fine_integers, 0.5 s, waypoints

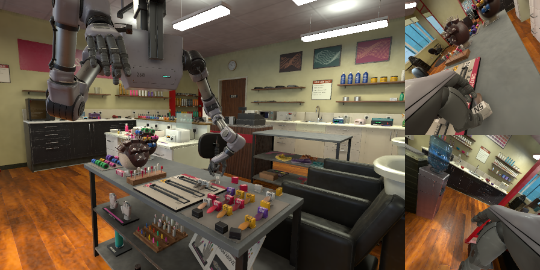R 541 -209 504, 6 12 -99, 100 3 7, 96, tips 15 -12 123, 26 105 124, 5 106 125, -16 106 122, -40 102 103. L 78 358 55, 0 0 -100, 60 80 0, 32, tips 15 -23 124, 23 -71 125, 5 -70 125, -11 -40 66, -27 -37 59. Base. Camera 1115 -271 431, -88 45 -13, 45 89 1
54090,-20877,50373,-21553,-22231,-2033,9600,1502,-1204,12307,2592,10542,12444,500,10633,12532,-1610,10618,12174,-3972,10202,10319,7835,35786,5481,9886,29791,-55,3215,1510,-2319,12430,2261,-7070,12512,500,-6999,12512,-1127,-3972,6624,-2701,-3743,5924,0,0,0

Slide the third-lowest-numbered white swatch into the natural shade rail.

54103,-20887,50382,-21552,-22232,-2035,9600,1499,-1201,12307,2592,10539,12445,500,10631,12533,-1610,10615,12175,-3972,10200,10320,7822,35800,4694,9941,29802,-27,3239,1519,-2390,12435,2274,-7076,12511,500,-6991,12507,-1131,-3972,6636,-2744,-3807,5877,-20,7,1
